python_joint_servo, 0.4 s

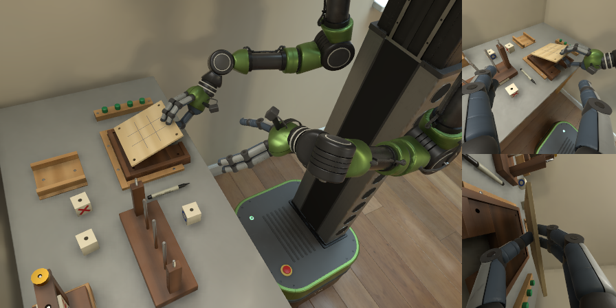R joints 21 -23 110 37 -59 -48, 496 -227 909, 95 31 -9, 13 -10 99, 0, tips 0 -16 143, 12 2 145, -12 1 144. L joints -5 -15 128 68 -96 42, 427 8 1023, 58 -64 -50, -74 -67 0, 126, tips 0 75 145, 12 -74 147, -12 -74 147. Torso joints 671. Base. Camera 773 447 1619, -40 -52 -75, -86 50 11
right.servo_j([0.375, -0.399, 1.921, 0.654, -1.023, -0.833])
right.gripper.move(0.000)
right.move_thumb(0.000, -0.016, 0.143)
right.move_index(0.012, 0.002, 0.145)
right.move_middle(-0.012, 0.001, 0.144)
left.servo_j([-0.084, -0.267, 2.226, 1.182, -1.672, 0.732])
left.gripper.move(0.126)
left.move_thumb(0.000, 0.075, 0.145)
left.move_index(0.012, -0.074, 0.147)
left.move_middle(-0.012, -0.074, 0.147)
torso.move(0.671)
base.move(0.000, 0.000, 0.000)

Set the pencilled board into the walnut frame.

right.servo_j([0.398, -0.390, 1.811, 0.762, -0.931, -0.958])
right.move_thumb(0.000, -0.001, 0.137)
right.move_index(0.012, -0.015, 0.135)
right.move_middle(-0.012, -0.015, 0.135)
